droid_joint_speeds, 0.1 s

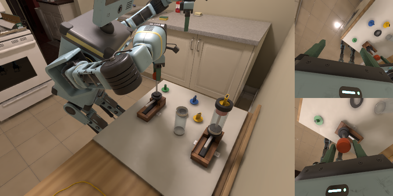R joints 144 32 -90 116 -66 92 63, 400 -98 223, -1 0 -100, 38 -93 0, 54. L joints 151 30 -85 77 -67 115 -126, 517 189 378, 0 0 -100, 0 -100 0, 110. Torso joints 359. Base. Camera 516 -781 657, -18 74 -64, 98 21 -4

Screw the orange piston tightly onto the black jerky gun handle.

[-0.21, 0.00, 0.24, -0.04, -0.07, 0.17, -2.06, 0.51, 0.01, 0.00, 0.00, -0.01, 0.00, 0.01, -0.01, 0.00, -0.003, 0.000, 0.000, 0.00]
